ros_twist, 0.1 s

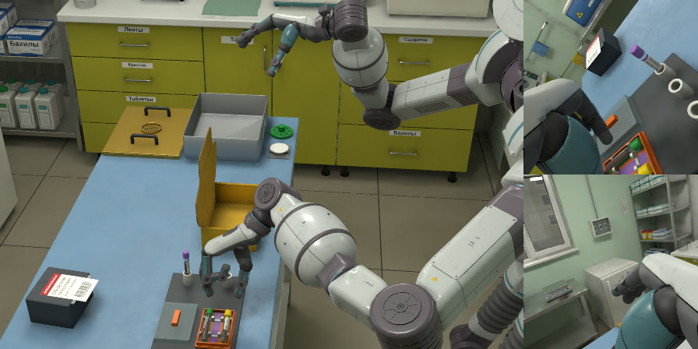R 691 -232 470, 69 36 -63, 61 -76 23, 119, tips 21 -14 152, 30 130 154, 6 130 155. L 725 238 94, 1 38 -93, -100 -7 -4, 27, tips 21 -25 153, 22 -90 154, 9 -54 89. Base. Camera 511 1496 1247, 8 -83 -55, -100 -10 0

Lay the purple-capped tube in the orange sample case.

right_twist: {linear: {x: 0.000, y: 0.000, z: 0.000}, angular: {x: 0.00, y: 0.00, z: 0.00}}
right_gripper: {position: 0.119}
right_thumb: {thumb_x: 0.000, thumb_y: 0.000, thumb_z: 0.000}
right_index: {index_x: 0.000, index_y: 0.000, index_z: 0.000}
right_middle: {middle_x: 0.000, middle_y: 0.000, middle_z: 0.000}
left_twist: {linear: {x: 0.060, y: -0.059, z: 0.079}, angular: {x: -0.84, y: -0.33, z: 0.43}}
left_gripper: {position: 0.027}
left_thumb: {thumb_x: 0.000, thumb_y: 0.000, thumb_z: 0.000}
left_index: {index_x: 0.000, index_y: 0.000, index_z: 0.000}
left_middle: {middle_x: 0.000, middle_y: 0.000, middle_z: 0.000}
cmd_vel: {linear: {x: 0.000, y: 0.000}, angular: {z: 0.00}}
